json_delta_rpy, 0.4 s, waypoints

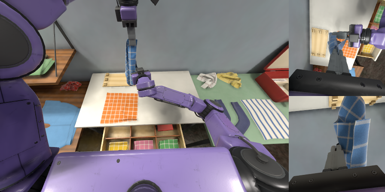R 552 24 343, 91 20 -36, -21 98 0, 2. L 541 36 520, 0 0 -100, -100 -1 0, 2. Base. Camera 119 -2 750, 53 -2 -85, -3 -100 0

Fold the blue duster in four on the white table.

{"right": {"position": {"x": -0.2, "y": -0.1, "z": -0.2}, "grip": 0.00}, "left": {"position": {"x": 0.0, "y": 0.0, "z": 0.1}, "rotation": {"roll": 0.0, "pitch": 0.0, "yaw": 0.1}, "grip": 0.00}}
